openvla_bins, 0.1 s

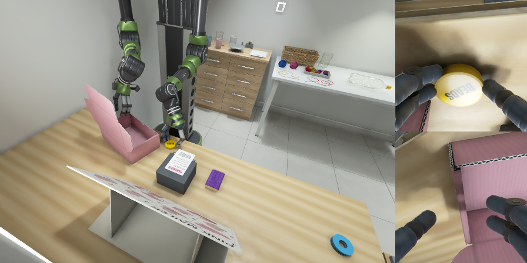R -376 -102 875, -24 90 35, 73 41 -54, 52, tips 0 -35 145, 12 34 146, -12 34 147. L -122 51 863, -20 87 46, 83 40 -38, 43, tips 0 30 144, 12 -27 145, -12 -33 146. Base. Camera 619, 7 -76 -64

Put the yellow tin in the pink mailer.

128 128 128 128 128 128 107 128 128 128 128 128 128 128 128 128 129 121 123 128 128 128 57 128 129 128 128 127 128 128 126 128 128 128 128
